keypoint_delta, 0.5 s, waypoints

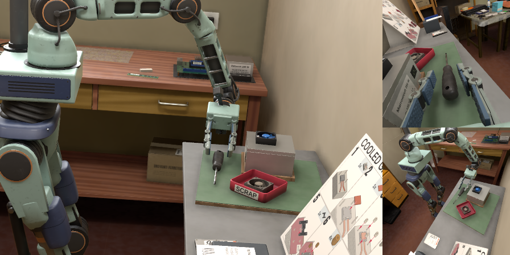R 134 652 1676, -8 31 -95, -100 0 8, 48. Base. Camera 708, 3 34 94, 100 -8 0

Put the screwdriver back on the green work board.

R477397500540501496458501504
